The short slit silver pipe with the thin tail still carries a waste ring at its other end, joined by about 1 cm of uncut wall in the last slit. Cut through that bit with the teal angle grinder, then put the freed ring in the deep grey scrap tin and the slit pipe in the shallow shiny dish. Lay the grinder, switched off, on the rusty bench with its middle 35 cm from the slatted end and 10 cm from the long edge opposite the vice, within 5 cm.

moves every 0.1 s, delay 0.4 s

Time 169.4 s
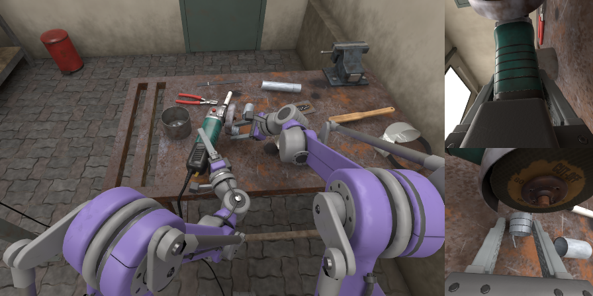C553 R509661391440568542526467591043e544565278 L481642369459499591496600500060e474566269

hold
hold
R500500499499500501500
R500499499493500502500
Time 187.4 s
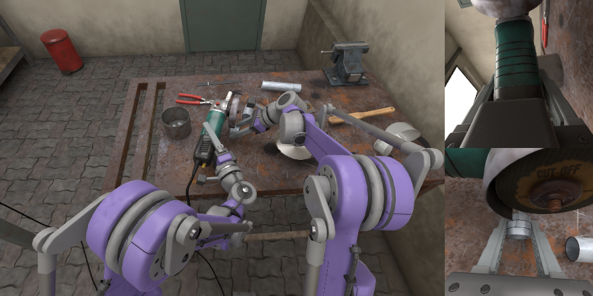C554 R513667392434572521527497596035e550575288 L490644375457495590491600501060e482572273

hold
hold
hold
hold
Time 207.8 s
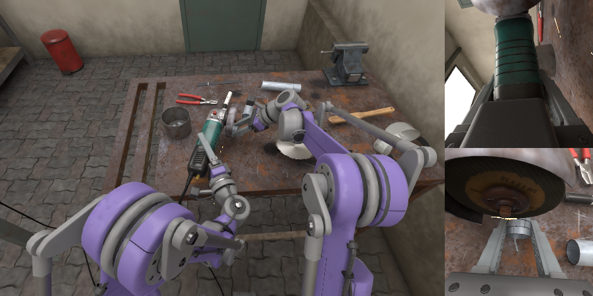C553 R507663393432571519528501596035e545573289 L481644366458496591492600501060e476568273

L499498499
hold
hold
L501498499
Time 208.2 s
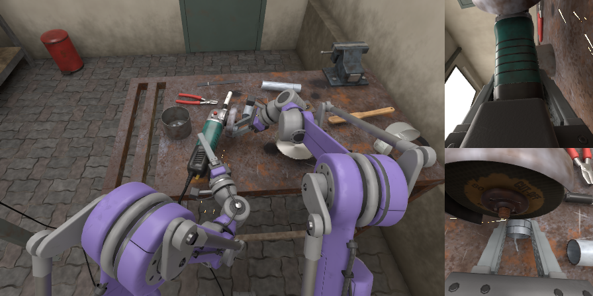C553 R507664393432571518527501596035e545573290 L481644366459495591492600502060e476568273

R500504501 L500497499
L500493500
L499489500
L497490500
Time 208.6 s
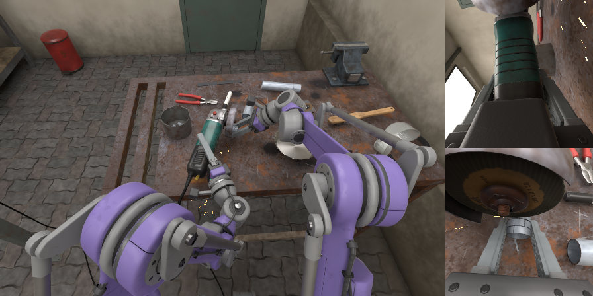C553 R507664393432571519527501596035e545573290 L481644366458496591492600501060e476568272

L495493501
hold
L499496501
hold
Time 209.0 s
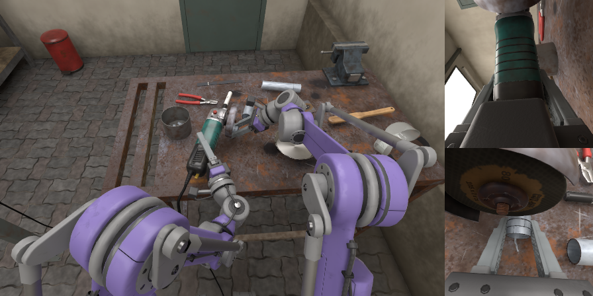C554 R512667393433572519527501596035e550576290 L486645366459496591492600501060e480570271

hold
hold
hold
hold
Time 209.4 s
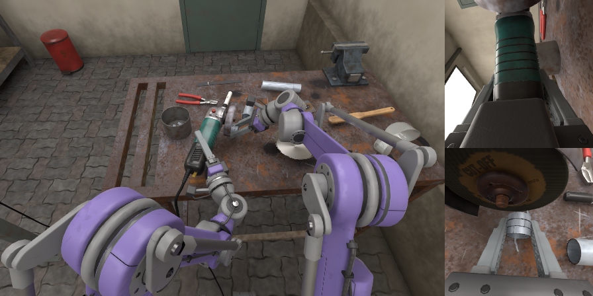C553 R507664393433571519528501596035e545573289 L479641366459496591492600501059e474566269

hold
hold
hold
hold
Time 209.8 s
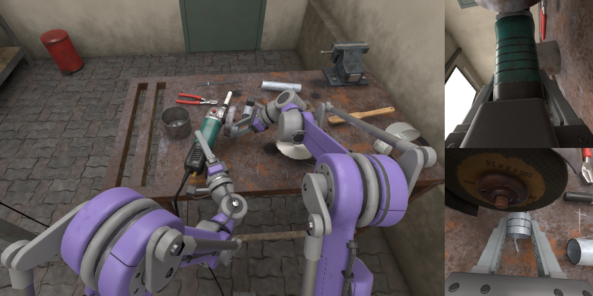C553 R507664393433571519528501596035e545573289 L479641366459496591492600501059e474566269

hold
hold
hold
hold
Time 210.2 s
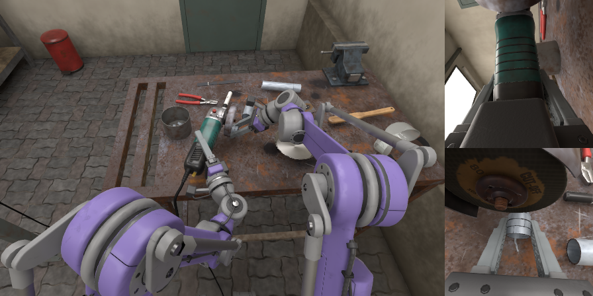C553 R507664393433571519528500596035e545573289 L479641366459496591492600501059e474566269

hold
hold
hold
hold
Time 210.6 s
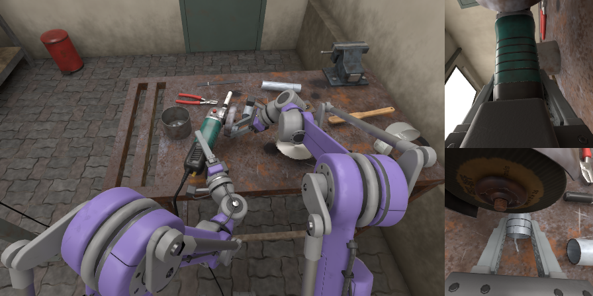C553 R507664393433571519528500596035e545573289 L479641366459496591492600501059e474566269

hold
hold
hold
hold
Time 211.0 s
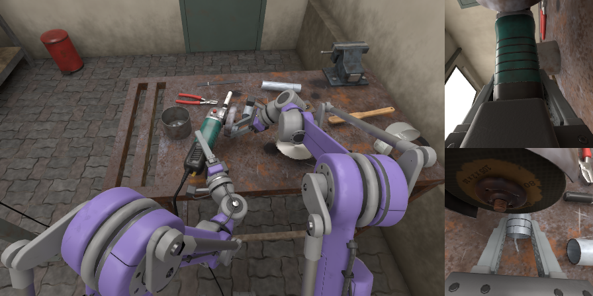C553 R507664393433571519528500596035e545573289 L479641366459496591492600501059e474566269

R500501499
R500500499500500499510
R500499499500500499506
L500497499
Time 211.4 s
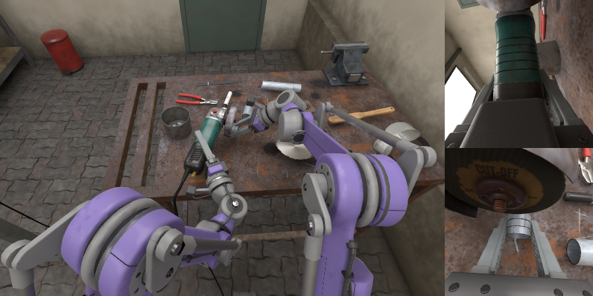C553 R507664393433571519528500596035e545573289 L479641366459496591492600501059e474566270

hold
R500499499501500500500
R500496499503500500500
R500494499505500499500
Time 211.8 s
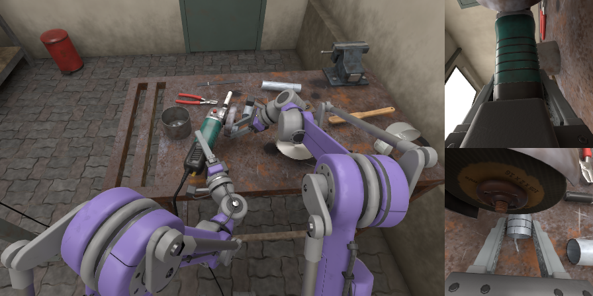C553 R507664392433572519528500596042e544573289 L479641366459496591492600501059e474566269

R500496499
hold
hold
R500499500501500500460
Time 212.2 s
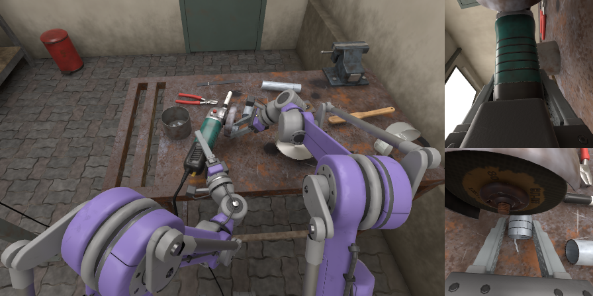C554 R512666392434572522528496596041e550575287 L485644366459496591492600501059e479569269

hold
hold
R500500499
hold
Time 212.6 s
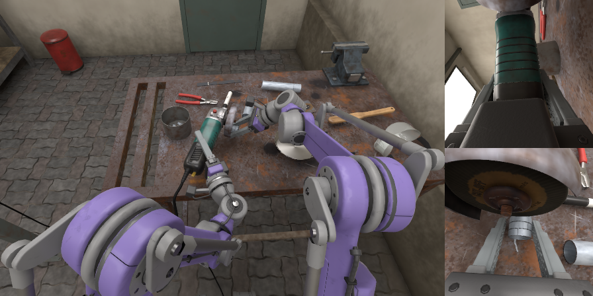C554 R512665393434572523528495596041e550574287 L485644366459496591492600501059e479569269

hold
R500500499498500500500
R500500499494500501500
R500501499494500502500
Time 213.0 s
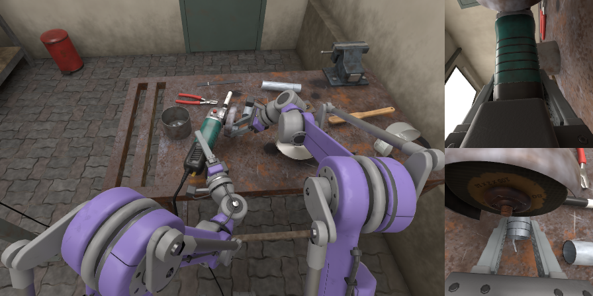C553 R507662392434572523528495596035e544571286 L479641366459496591492600501059e474566269

R500502499497500501500
R500504499499500500500
R500506499
hold
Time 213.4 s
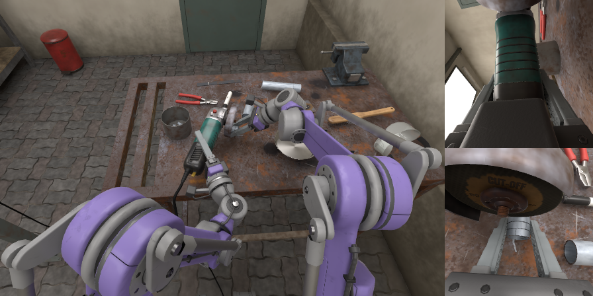C553 R507662392433572519528501596035e544572288 L479641366459496591492600501059e474566269

hold
hold
hold
hold
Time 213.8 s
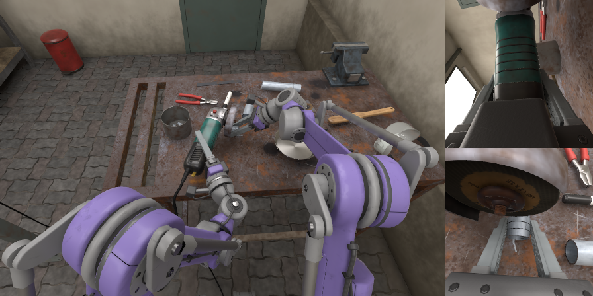C553 R507662393432571519528501596035e545573289 L479641366459496591492600501059e474566270

hold
hold
hold
hold
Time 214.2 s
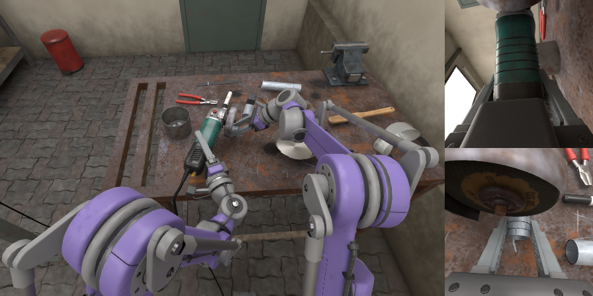C553 R507662393432571519528501596035e545573289 L479641366459496591492600501059e474566270

hold
hold
hold
hold
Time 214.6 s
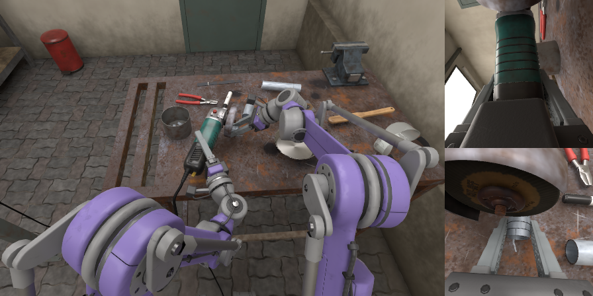C553 R507662393432571519528501596035e545573289 L479641366459496591492600501059e474566270

hold
hold
hold
hold
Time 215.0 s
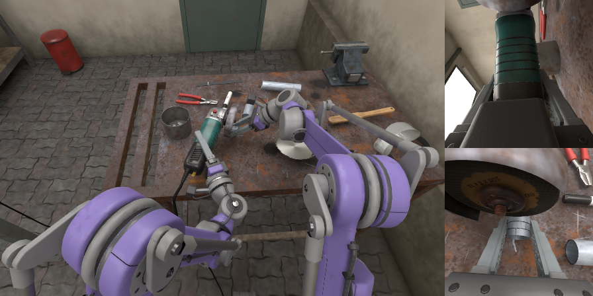C553 R507662393432571519528502596035e545573289 L479641366459496591492600501059e474566270

hold
hold
hold
hold
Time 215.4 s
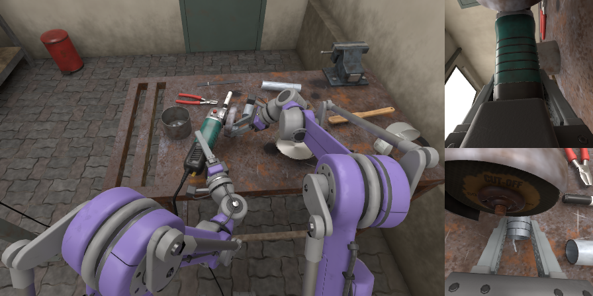C553 R507662393432571519528502596035e545573289 L479641366459496591492600501059e474566270

hold
hold
hold
hold
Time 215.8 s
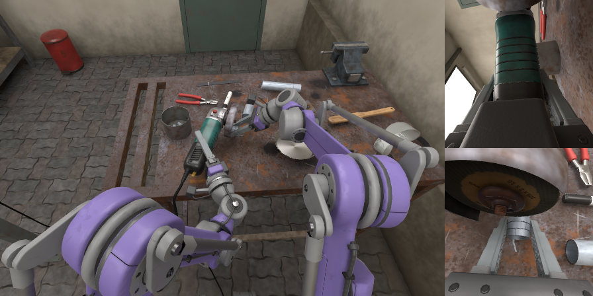C553 R507662393432571518528502596035e545573289 L479641366459496591492600501059e474566270

hold
hold
hold
hold
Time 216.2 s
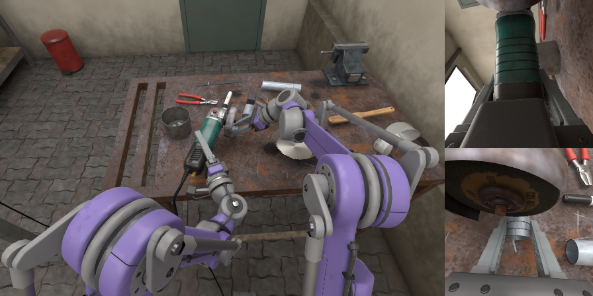C553 R507662393432571518528502596035e545573289 L479641366459496591492600501059e474566270

hold
hold
hold
hold
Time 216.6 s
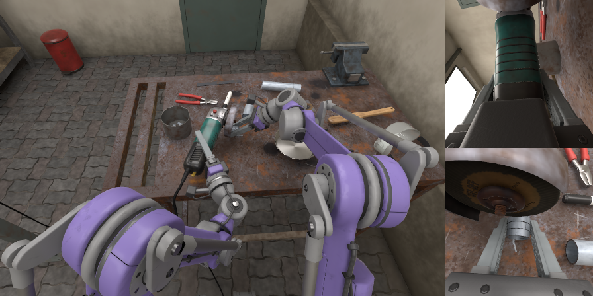C553 R507662393432571518528502596035e545573289 L479641366459496591492600501059e474566270

hold
hold
hold
hold
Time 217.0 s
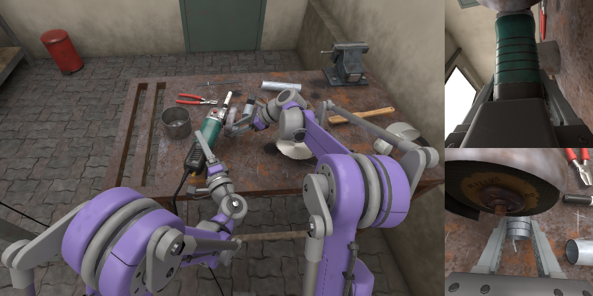C553 R507662393432571518528502596035e545573289 L479641366459496591492600501059e474566270

hold
hold
hold
hold
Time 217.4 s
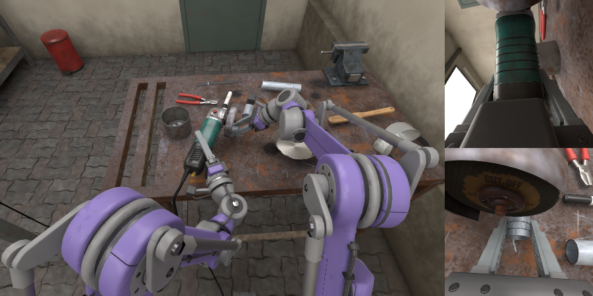C553 R507662392432571518528502596035e545573289 L479641366459496591492600501059e474566270

hold
hold
hold
hold
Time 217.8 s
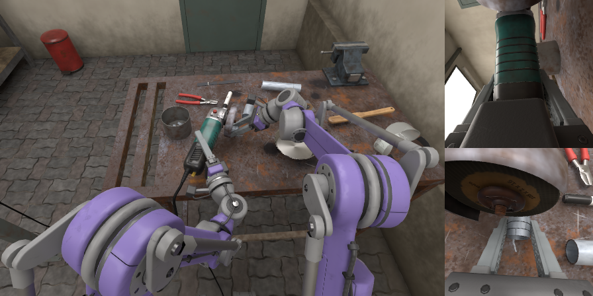C553 R507662392432571518528502596035e545573289 L479641366459496591492600501059e474566270

hold
hold
hold
hold
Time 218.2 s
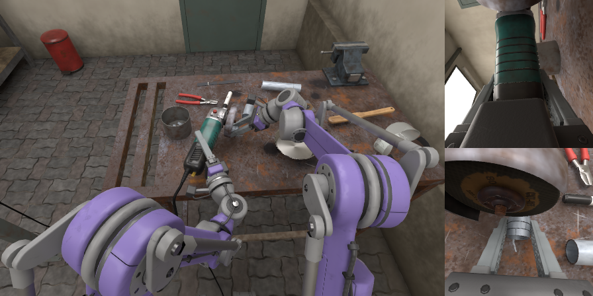C553 R507662392432571518528502596035e545573289 L479641366459496591492600501059e474566270

hold
hold
hold
hold
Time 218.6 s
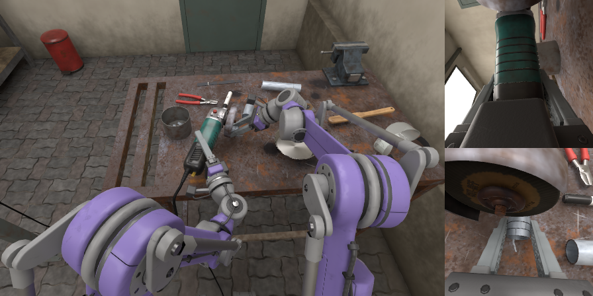C553 R507662392432571518528502596035e545573289 L479641366459496591492600501059e474566270

hold
hold
hold
hold
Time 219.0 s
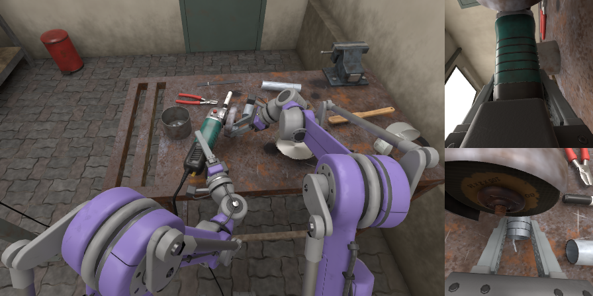C553 R507662392432571518528502596035e545573289 L479641366459496591492600501059e474566270

hold
hold
hold
hold
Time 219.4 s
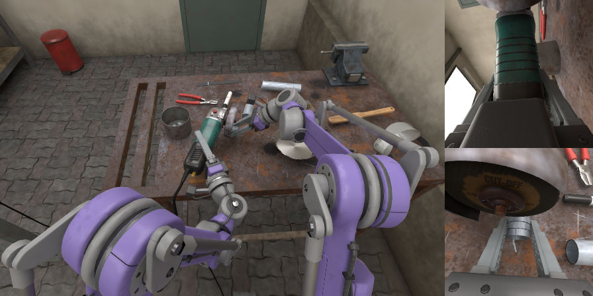C553 R507662392432571518528502596035e545573289 L479641366459496591492600501059e474566270

hold
hold
hold
hold
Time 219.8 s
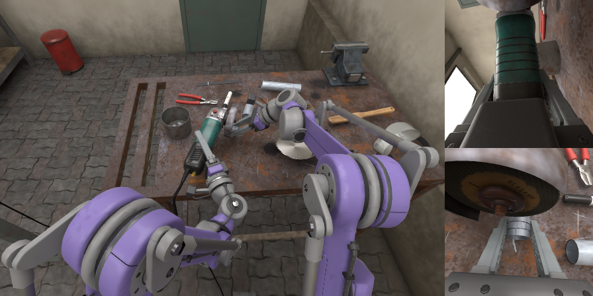C553 R507662392432571518528502596035e545573289 L479641366459496591492600501059e474566270

hold
hold
hold
hold
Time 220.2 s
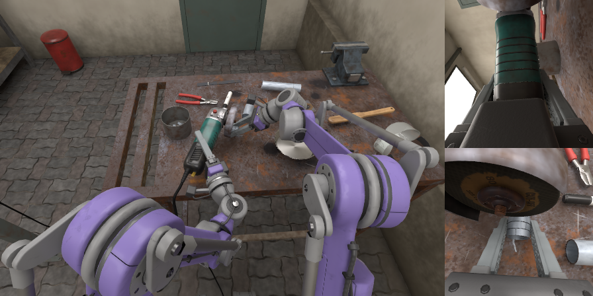C553 R507662392432571518528502596035e545573289 L479641366459496591492600501059e474566270

R500506500 L502498502501499497500
R500507500 L503499504501498496500
L504500505501498496500
L504501505501498496500
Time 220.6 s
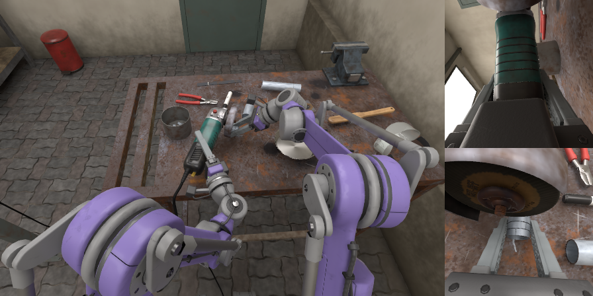C553 R507662392432571518528502596035e545573289 L479641366459496591492600501059e474566270

L503501503
L501502501
L499502500
L499501500
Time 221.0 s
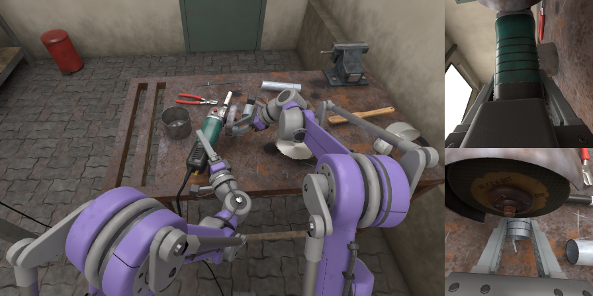C553 R507662393432571518528502596035e545573289 L481642368456498590496600500059e474566270

hold
L500499500
hold
R500507501 L500498499
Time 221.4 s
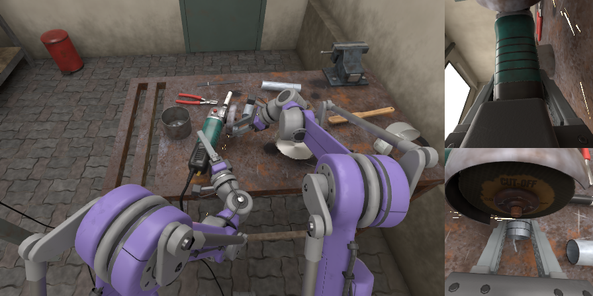C553 R507662392432571518528502596036e545573289 L481643368455498589497600500059e476567272

L500498499
hold
hold
L500498500
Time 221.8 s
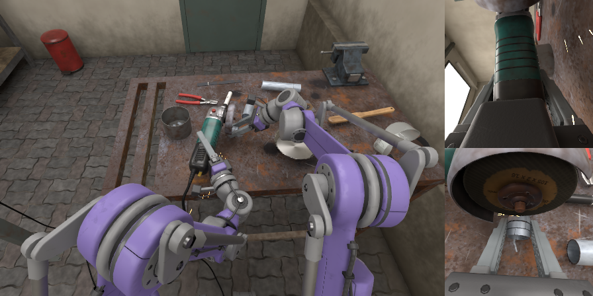C553 R507662392432571518527502596036e545573289 L481644368455499589497600500059e476568272

L500498499
R500506502
hold
L500498500
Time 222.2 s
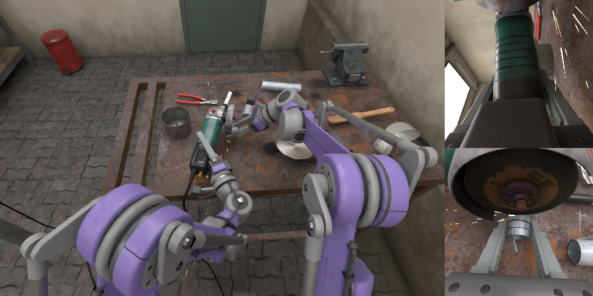C553 R507663392432571517527503596035e545573289 L481644368455498589497600500059e476568272

R500506502 L500498500
L499498500501500499500
R500506502
L500497500
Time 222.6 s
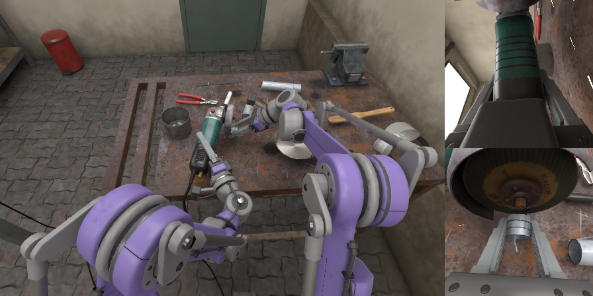C553 R507663392432571517527503596036e545573290 L481644367455498589497600501060e476567272

L500492500
L499488500
L497489500
L495492502
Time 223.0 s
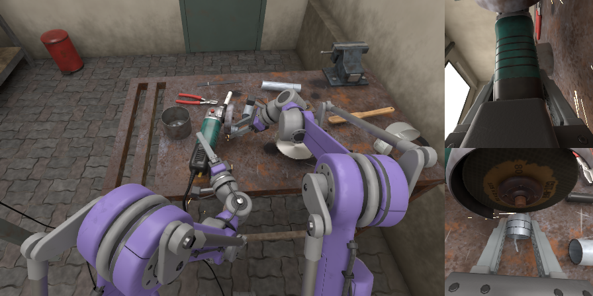C553 R507663392432571517527503596036e545573290 L480644367455499589497600500059e476567272

hold
hold
hold
hold
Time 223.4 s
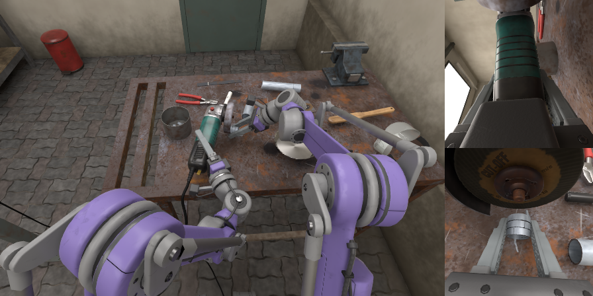C553 R507663392432571518527502596035e545573290 L479641367455499589497600499059e473565269

hold
hold
hold
hold
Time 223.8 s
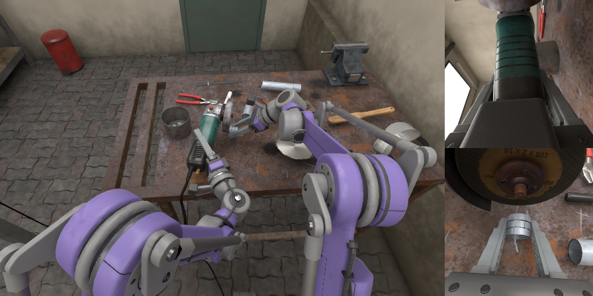C553 R507663392432571518527502596035e545573290 L479641367455499589497600499059e473565269

hold
hold
hold
hold
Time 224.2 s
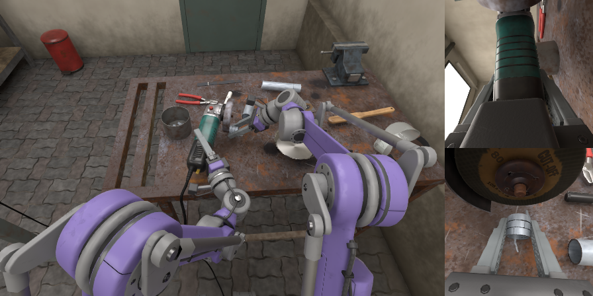C553 R507663392432571518527502596035e545573290 L479641367455499589497600499059e473565269

hold
hold
hold
hold
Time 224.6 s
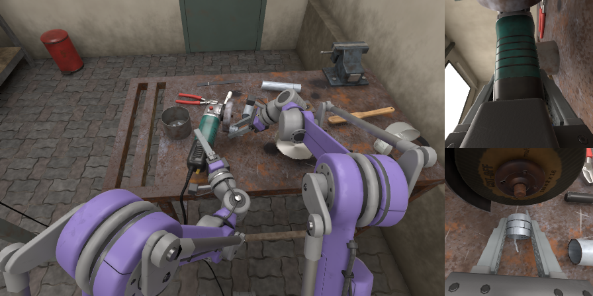C553 R507663392432571518528502596035e545573290 L479641367455499589497600499059e473565269

hold
hold
hold
hold
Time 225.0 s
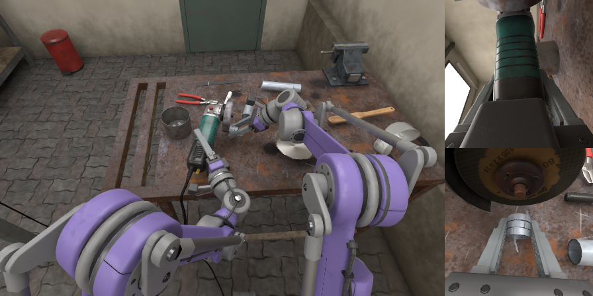C553 R507663392432571518528502596035e545573290 L479641367455499589497600499059e473565269

hold
hold
hold
hold
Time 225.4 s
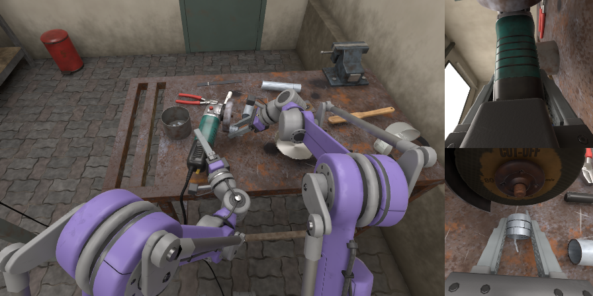C553 R507663392432571518528502596035e545573290 L479641367455499589497600499059e473565269

hold
hold
hold
hold
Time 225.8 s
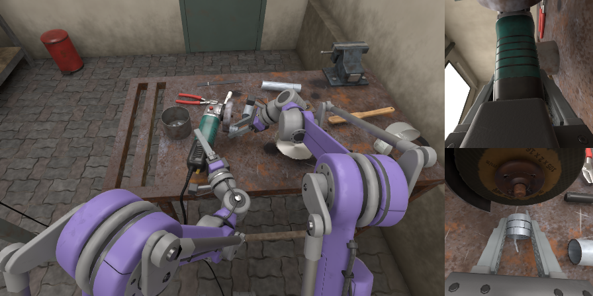C553 R507663392432571518528502596035e545573290 L479641367455499589497600499059e473565269

hold
hold
hold
hold
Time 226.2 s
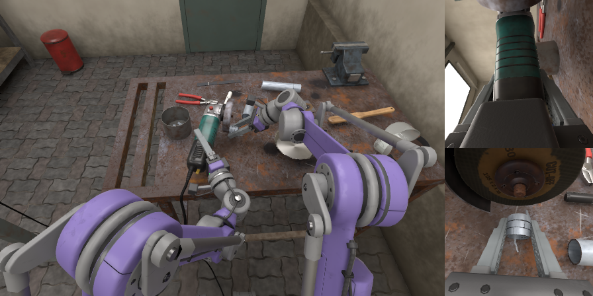C553 R507663392432571518528502596035e545573290 L479641367455499589497600499059e473565269

hold
hold
hold
hold
